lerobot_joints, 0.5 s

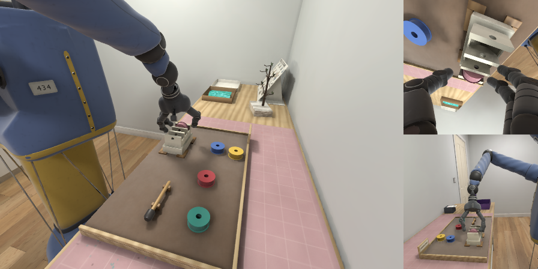R joints 118 10 -111 122 -32 12 -5, 486 262 108, -16 46 -87, -84 -52 -12, 86, tips 0 -50 177, 15 68 178, -15 49 178. Torso joints 563. Camera 934 -269 455, -48 73 -49, 83 56 3
{"j1.pos": 118.0, "j2.pos": 9.7, "j3.pos": -110.9, "j4.pos": 121.9, "j5.pos": -32.2, "j6.pos": 12.5, "j7.pos": -5.4, "grip.pos": 57, "thumb_x.pos": 0.0, "thumb_y.pos": -50.4, "thumb_z.pos": 176.6, "index_x.pos": 15.2, "index_y.pos": 68.0, "index_z.pos": 178.5, "middle_x.pos": -15.2, "middle_y.pos": 48.9, "middle_z.pos": 178.3, "t1.pos": 563.3}

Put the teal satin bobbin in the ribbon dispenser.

{"j1.pos": 129.0, "j2.pos": 12.0, "j3.pos": -113.3, "j4.pos": 126.0, "j5.pos": -36.3, "j6.pos": 6.9, "j7.pos": -22.5, "grip.pos": 57, "thumb_x.pos": 0.0, "thumb_y.pos": -50.7, "thumb_z.pos": 176.3, "index_x.pos": 15.2, "index_y.pos": 68.3, "index_z.pos": 178.5, "middle_x.pos": -15.2, "middle_y.pos": 48.9, "middle_z.pos": 178.2, "t1.pos": 562.8}
